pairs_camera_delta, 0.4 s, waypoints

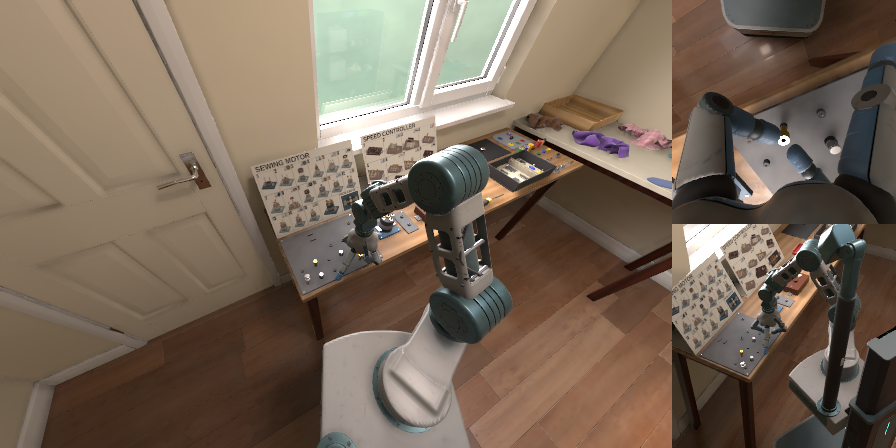R 92 125 850, 0 65 76, -75 -51 43, 18, tips 0 -19 127, 124 0 138, 0 18 127, -124 0 139. Base. Head -1 50. Camera 1496, 0 -64 -77

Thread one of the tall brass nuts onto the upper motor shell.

position x=+0 y=+0 z=+0 rotation rx=+0.1 ry=+0.5 rz=+0.7 grip=-15 thumb thumb_x=+0 thumb_y=+9 thumb_z=+0 index index_x=+0 index_y=+0 index_z=+0 middle middle_x=+0 middle_y=-8 middle_z=+0 ring ring_x=+0 ring_y=+0 ring_z=-1 | base forward=+0 left=+0 turn_left=+0.0
